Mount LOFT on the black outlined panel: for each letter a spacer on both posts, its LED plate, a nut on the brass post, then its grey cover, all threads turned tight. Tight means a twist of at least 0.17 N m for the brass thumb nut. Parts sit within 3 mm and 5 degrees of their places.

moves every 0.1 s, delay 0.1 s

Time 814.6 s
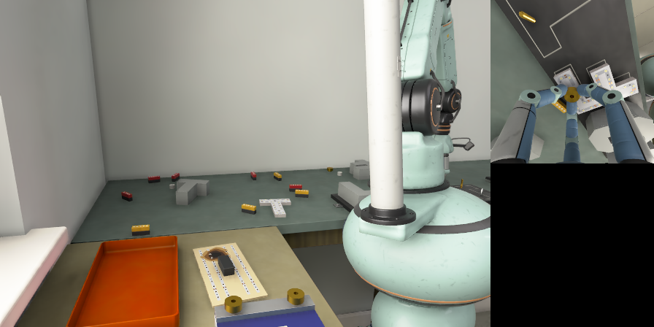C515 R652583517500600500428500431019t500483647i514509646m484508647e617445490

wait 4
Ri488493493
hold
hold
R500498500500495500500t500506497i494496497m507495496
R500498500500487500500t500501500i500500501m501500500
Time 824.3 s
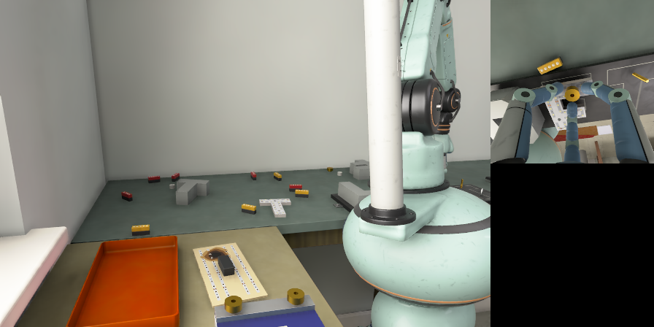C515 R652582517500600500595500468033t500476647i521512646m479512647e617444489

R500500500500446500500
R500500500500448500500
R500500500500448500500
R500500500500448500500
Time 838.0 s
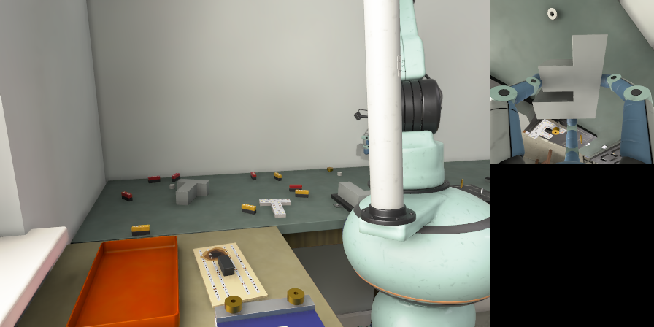C515 R625567555500600500588500548084t500446647i544524646m460522646e598445497

R512500477500465500500
R512500476500465499500
R513500476499465499500
R512500478499466500500
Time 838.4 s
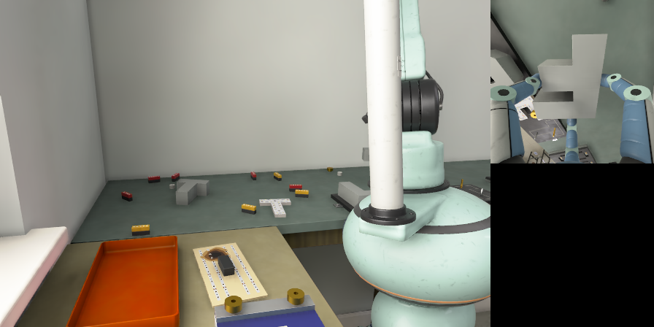C515 R630567545501600501552499585084t500446646i544524646m460522646e600442492

R512500478499466500500
R513500477500465500500i482483496m514491498
R512500477500466500500
R512500476500465500500
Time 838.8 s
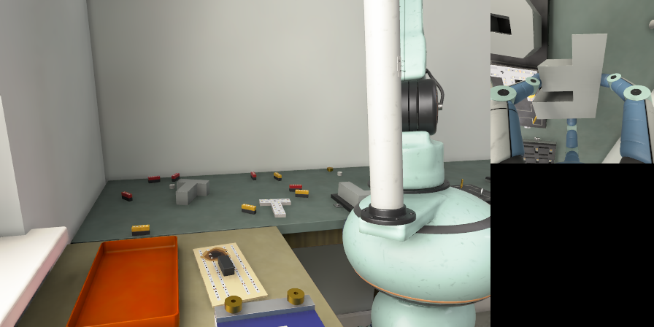C515 R636567535500600500503500600084t500446646i545523646m460522646e602439488

R512500477500465499500
R512500478499466499500
R512500477499466500500
R512500477500466500500t501518498m512491497
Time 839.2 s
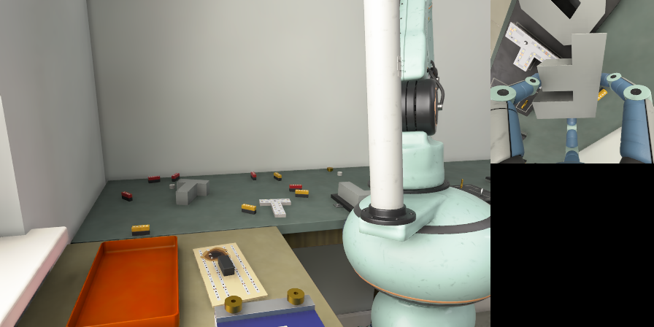C515 R641567525500600500453500588084t500446646i545523646m460522647e604437483

R513500477500465499500
R512502478499465499500
R511504478499467500500
R511507481500471500500
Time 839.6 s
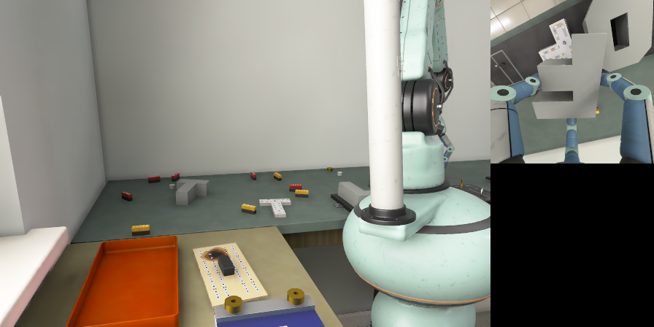C515 R646568515500600500416500554084t500446646i545523646m460522646e606436480

R508509485500477500500
R505509491499486500500t501518499i481483496m511491498
R502508496499493499500
R501506498
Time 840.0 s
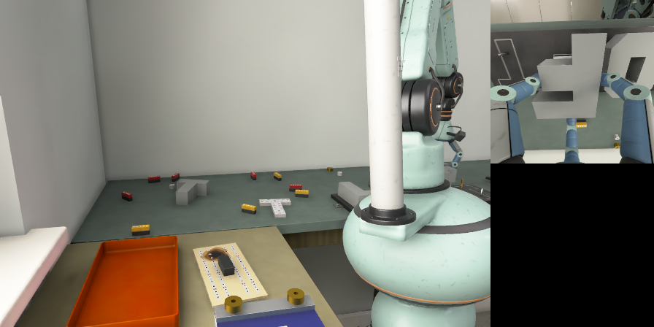C515 R648572511500600500405500532084t500445647i545523646m460521646e610437481

R500502499
hold
Rt501519498i481483495m511492498
hold
R498502500500501500500
R497504500500502500500
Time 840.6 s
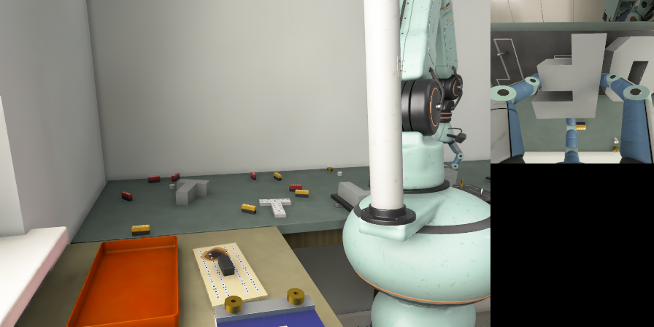C515 R648572510501600500405501532084t500445647i544523646m460521646e610437481

R498507500t501518498m509492498
R500509500
R500509500
R500508500
